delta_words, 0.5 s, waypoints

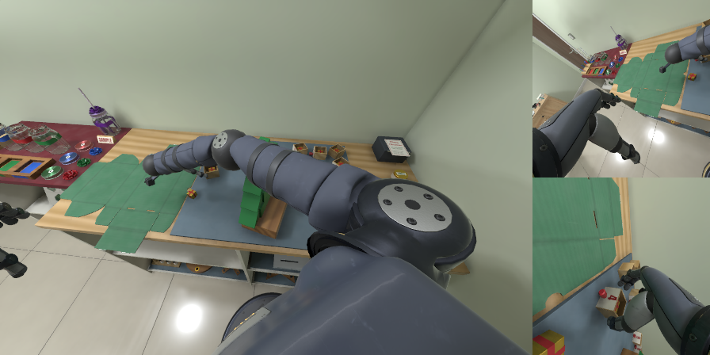R -269 564 525, 62 77 18, -28 0 96, 62, tips 15 8 124, 24 85 125, 6 85 125, -10 40 66, -22 39 60. L -407 286 108, 0 100 0, 67 0 -74, 96, tips 15 12 123, 21 -106 124, 4 -106 125, -13 -107 122, -28 -104 102. Base. Head -42 50. Camera 618, 0 77 64, 100 0 0

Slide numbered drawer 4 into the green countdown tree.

R right 4 down 12 away 1 tipaway 0 open 1t500500500i500500500m500500500r500500500l501500500 L right 0 B500500500
